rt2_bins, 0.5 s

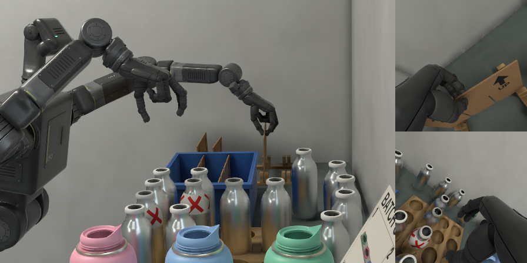R 499 -340 1125, 18 0 -98, 98 0 18, 63, tips 15 8 124, 24 86 126, 6 86 125, -10 40 66, -21 39 59. L 692 401 914, 0 0 -100, -100 1 0, 0, tips 17 -45 121, 21 -58 123, 4 -58 121, -9 -33 67, -20 -33 62. Base. Camera 778 -1748 1384, -14 97 -21, 99 13 -5

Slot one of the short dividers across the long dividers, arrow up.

0 128 128 128 128 128 128 88 128 128 128 128 128 128 128 128 128 128 128 128 128 128 128 124 117 209 128 128 120 255 128 128 128 128 128 128 128 128 128 128 128 128 128 128 128 128 128 128
